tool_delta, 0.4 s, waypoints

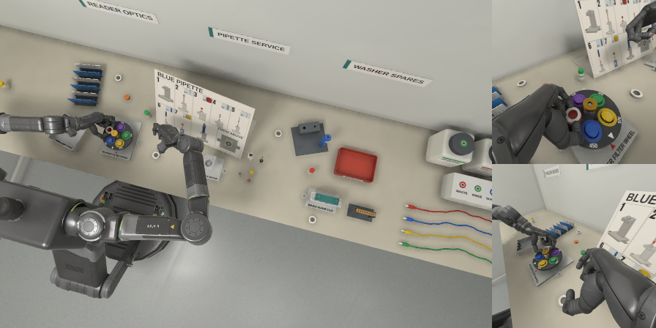R -365 1214 319, -63 74 -22, -34 0 94, 29, tips 16 16 107, 16 77 107, 6 44 74, -10 40 66, -21 39 60. L -590 1305 391, 44 85 -29, -57 1 -82, 16, tips 17 -24 107, 18 -67 108, 6 -44 66, -10 -42 59, -22 -41 53. Base. Camera 1357, 0 98 18, 100 0 0

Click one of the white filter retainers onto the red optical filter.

R500501500500500500499t500500500i500501501m500500500l500500500 L498499502500500499497t500499499i500502500m500500500r500500500l500500500 B500501500
